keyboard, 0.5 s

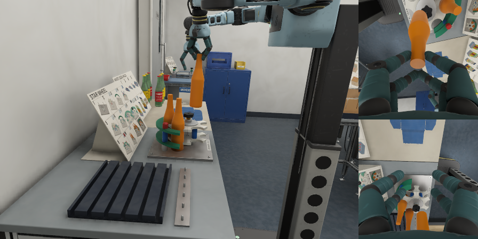R 67 110 1362, 2 100 3, 100 -2 -1, 45, tips 19 -31 131, 19 31 131, -19 31 131, -19 -31 131. L 92 40 1098, 9 97 24, -95 1 32, 17, tips 18 16 130, 19 -17 131, -19 -5 126, -19 5 126. Base. Camera 426, 1 29 96, 100 -4 0

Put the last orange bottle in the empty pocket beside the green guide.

L> a50 f46 w50 x15
